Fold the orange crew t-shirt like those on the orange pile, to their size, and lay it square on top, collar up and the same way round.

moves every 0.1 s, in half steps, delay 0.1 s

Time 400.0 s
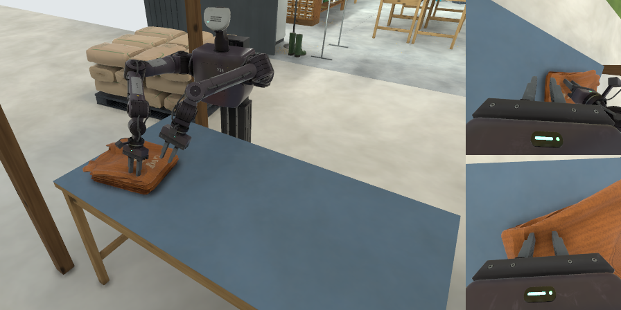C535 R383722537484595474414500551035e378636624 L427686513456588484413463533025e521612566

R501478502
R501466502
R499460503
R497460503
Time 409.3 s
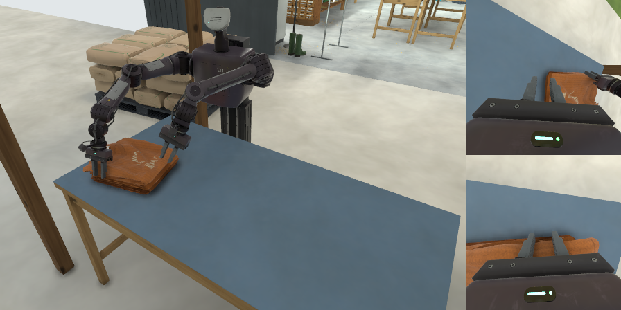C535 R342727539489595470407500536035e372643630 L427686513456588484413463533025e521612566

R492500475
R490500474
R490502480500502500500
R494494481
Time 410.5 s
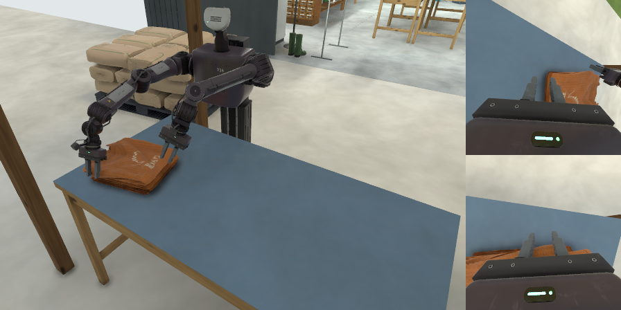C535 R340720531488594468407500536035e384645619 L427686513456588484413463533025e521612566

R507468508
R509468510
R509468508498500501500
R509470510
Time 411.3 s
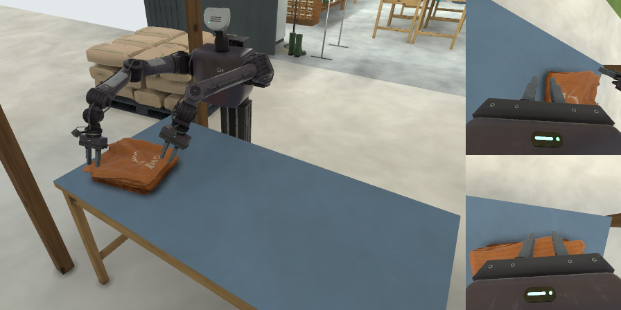C535 R343707534487593467407500536035e376635627 L427686513456588484413463533025e521612566

R512480513
R515482514
R515482516
R516482518502500499500
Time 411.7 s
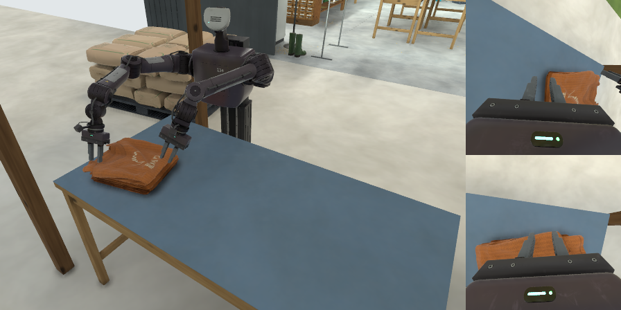C535 R345703536487593467407500536035e372632631 L427686513456588484413463533025e521612566

R514486519
R514488517
R510492513
R509494508
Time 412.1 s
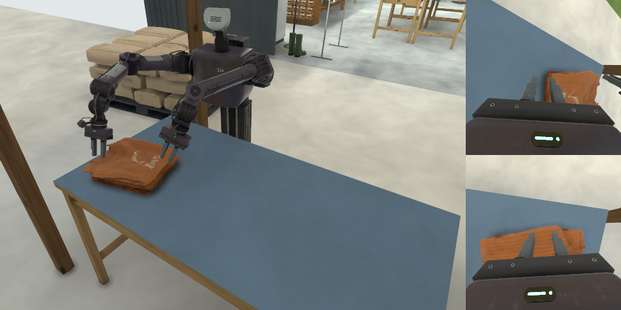C535 R348700540487594468407500536035e370630635 L427686513456588484413463533025e521612566

hold
hold
hold
R504492513500500500540 L506494505498500501540
R508482527500500500540 L511488507498500501540
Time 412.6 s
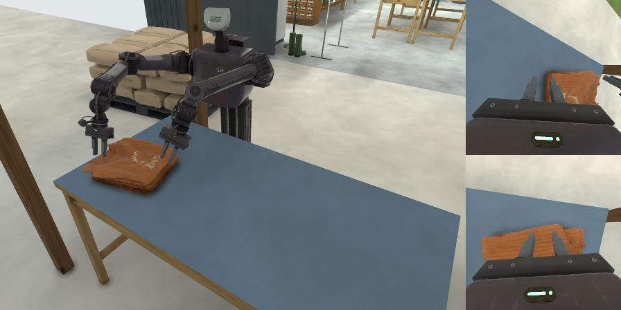C535 R349699540487594468407500536035e369630636 L427686513456588484413463533025e521612566

R512470540498500501540e478480538 L519478513500500500540
R516464552498500501540e474476552 L526474515502500499540
R520460563498500501540 L530472516501500502540
R522456571498500501540e474478571 L531472518500500500540
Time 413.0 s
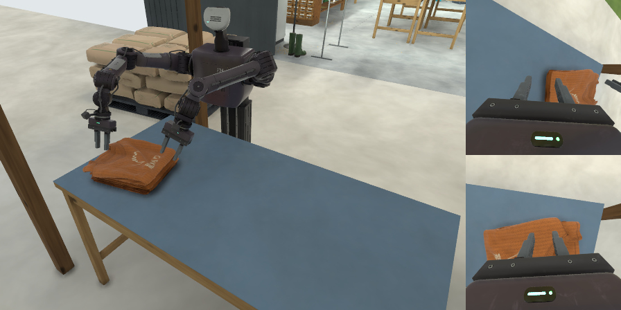C535 R351693548487593467407500536043e364626645 L431682515456588484413463533055e526609567

R523454574498500501540e479472575 L533472519500500500540
R522458577498500501538e486470576 L534474521500500500532
R522462579498500501500e492470574 L536478520
R524462578e493478571 L536480520
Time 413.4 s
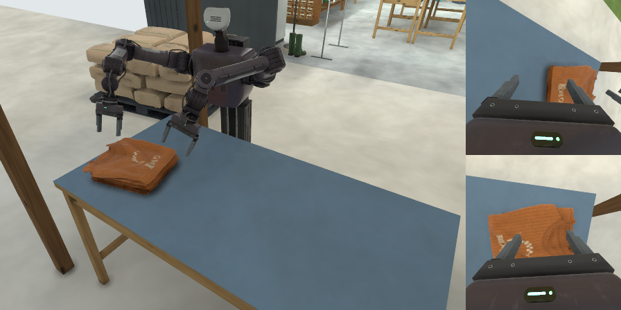C535 R356683564486592465407500536101e359620662 L438676519456588484413462533107e534606569

R524464578500500500500e497484570 L536482520
R524466578498500501500e499490570 L536482520
R525466580e501496571 L536484520
R524468578e502502566 L536486520
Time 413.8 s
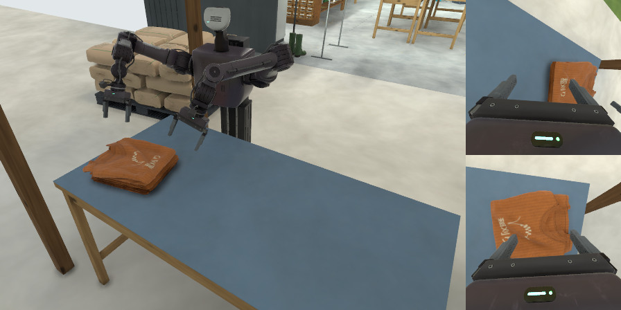C535 R361675581486592463407500536110e358617679 L445671523456588484413463533110e543604571

R523474573500500500500e499514557 L533490519
R520478563e500514548 L530492516
R515486548500500500500e504508539 L523496514
R510490532e506500525 L516498510
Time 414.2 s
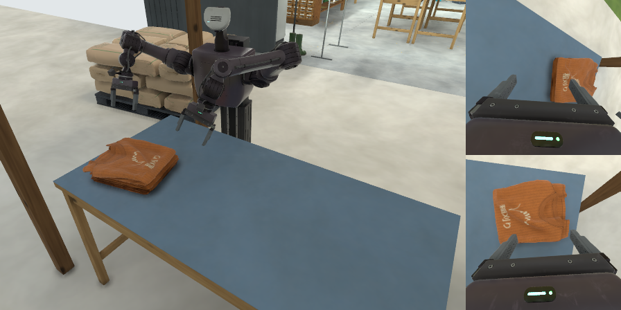C535 R366669597485591462407500536110e358619693 L452669527456588484413463533110e550604574

R505494517e504496513
Re501496504
hold
hold
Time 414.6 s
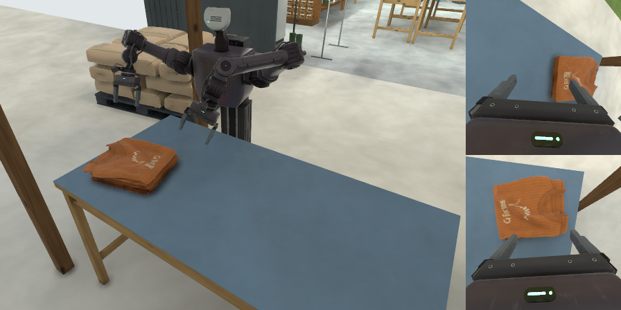C535 R367668602486591462407500536110e359619697 L454668528456588484413463533110e552604575

L503500503
hold
hold
hold
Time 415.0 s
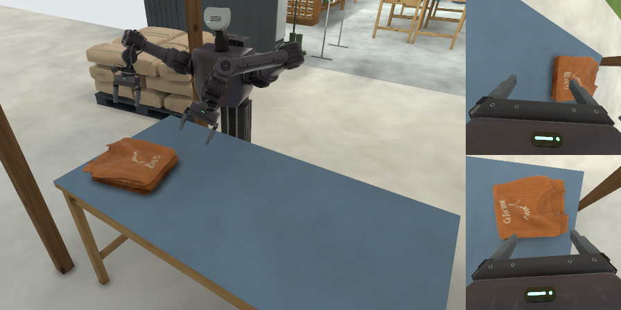C535 R367668601486591462407500536110e359619697 L454668528456588484413463533110e552604575

hold
hold
hold
hold
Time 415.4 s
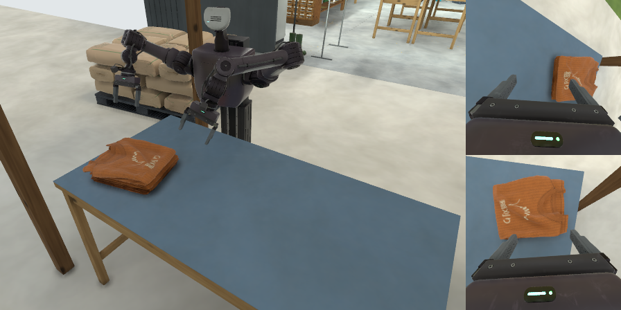C535 R367668601486591462407500536110e359619697 L454668528456588484413463533110e552604575

hold
hold
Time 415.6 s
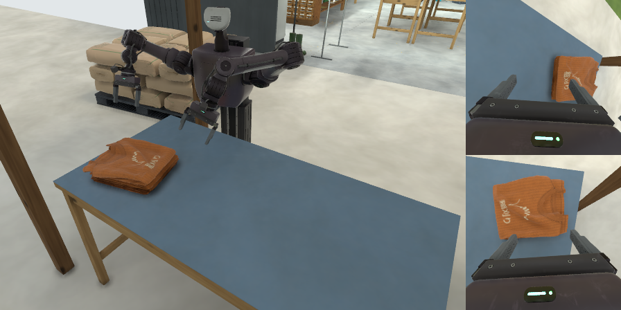C535 R367668601486591462407500536110e359619697 L454668528456588484413463533110e552604575

hold
hold
hold
hold
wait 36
done
